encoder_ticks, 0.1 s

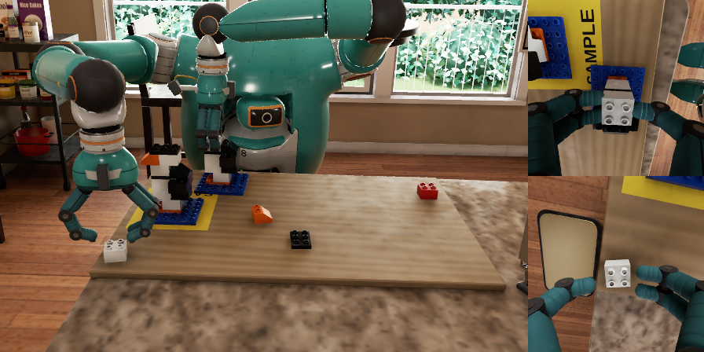R joints 109 52 -74 60 95 -94 -66, 638 -226 41, 0 -1 -100, -15 99 -1, 43, tips 0 -31 129, 12 29 131, -12 29 131. L joints 132 31 -79 101 -69 84 -90, 363 -90 92, 1 -2 -100, -99 13 -1, 26, tips 0 23 128, 12 -20 130, -12 -20 129. Torso joints 420. Base. Camera 1361 -25 438, -93 3 -38, 3 100 1
3293,2639,1209,2728,3124,973,1293,43,0,-31,129,12,29,131,-12,29,131,3548,2399,1149,3193,1262,3002,1027,26,0,23,128,12,-20,130,-12,-20,129,420,0,0,2048

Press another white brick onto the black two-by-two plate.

3295,2639,1209,2725,3124,972,1291,43,0,-31,130,12,30,131,-12,29,131,3545,2395,1144,3193,1258,3000,1027,11,0,20,127,12,-17,129,-12,-17,128,419,0,0,2048
